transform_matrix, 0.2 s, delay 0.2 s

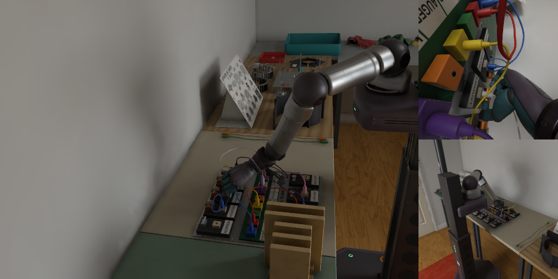R 581 179 41, 70 -15 -69, 31 95 10, 23, tips 17 20 107, 17 73 108, 6 43 74, -10 40 68, -22 40 58. Base. Camera 279 1360 885, 25 -85 -46, -97 -25 -6
matrix: -0.640 0.307 0.704 0.581 0.284 0.946 -0.153 0.179 -0.713 0.102 -0.693 0.041; gripper: 0.023; thumb: 0.017 0.020 0.107; index: 0.017 0.073 0.108; middle: 0.006 0.043 0.074; ring: -0.010 0.040 0.068; little: -0.022 0.040 0.058
base: 0.000 0.000 0.000

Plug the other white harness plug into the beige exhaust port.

matrix: -0.679 0.299 0.671 0.558 0.262 0.952 -0.159 0.179 -0.686 0.068 -0.725 0.095; gripper: 0.022; thumb: 0.017 0.021 0.107; index: 0.017 0.072 0.107; middle: 0.006 0.044 0.075; ring: -0.010 0.040 0.067; little: -0.021 0.039 0.059
